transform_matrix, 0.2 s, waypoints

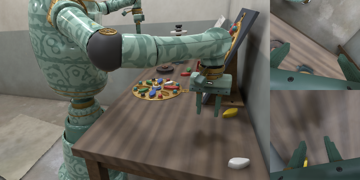R 510 -425 67, 0 0 -100, -88 47 0, 41. L 352 359 221, 1 0 -100, 0 100 0, 110. Base. Camera 281 -929 388, 1 91 -41, 100 -5 -8
right matrix: -0.467 -0.884 -0.003 0.510 -0.884 0.467 0.001 -0.425 0.001 0.003 -1.000 0.067; gripper: 0.041
left matrix: -1.000 0.000 0.012 0.352 0.000 1.000 0.002 0.359 -0.012 0.002 -1.000 0.221; gripper: 0.110
base: 0.000 0.000 0.000

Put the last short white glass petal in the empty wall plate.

right matrix: -0.730 -0.684 -0.001 0.514 -0.684 0.729 -0.011 -0.477 0.008 -0.007 -1.000 0.066
left matrix: -1.000 0.000 0.011 0.353 0.000 1.000 0.002 0.359 -0.011 0.002 -1.000 0.221
